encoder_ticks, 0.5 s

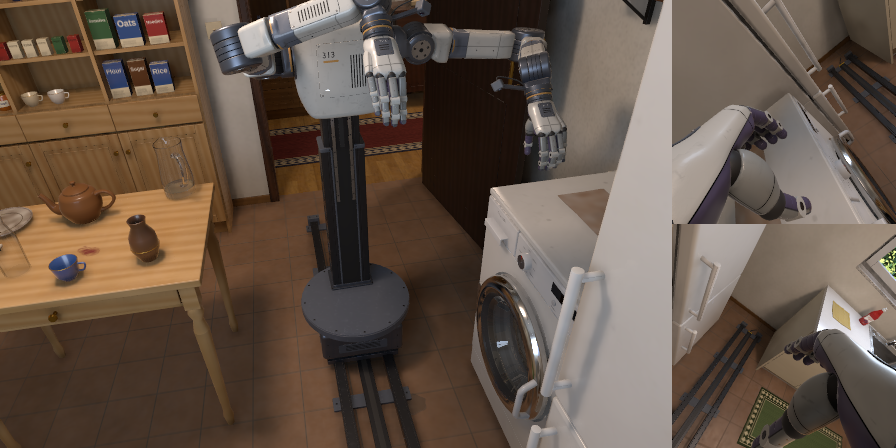R joints 109 13 -80 83 -108 94 -112, 591 25 1299, 0 0 -100, 100 0 0, 96, tips 15 -12 123, 21 106 124, 4 106 125, -13 107 122, -28 104 102. L joints -9 83 11 117 69 -62 28, 483 423 1077, 0 0 -100, -100 3 0, 75, tips 16 -2 124, 21 -91 125, 4 -93 125, -13 -92 121, -28 -94 107. Torso joints 783. Base. Camera 1537 -205 1678, -82 8 -56, 15 99 -7
3293,2191,1141,2988,821,3116,773,96,15,-12,123,21,106,124,4,106,125,-13,107,122,-28,104,102,1949,2993,2176,3384,2830,1346,2363,75,16,-2,124,21,-91,125,4,-93,125,-13,-92,121,-28,-94,107,783,0,0,2048

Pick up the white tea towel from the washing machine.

3294,2189,1141,2986,822,3116,772,96,15,-12,123,21,106,124,4,106,125,-13,107,122,-28,104,102,1981,2943,2105,3164,2877,1432,2159,74,14,-3,124,21,-91,126,4,-91,125,-13,-91,121,-28,-92,108,782,0,0,2048
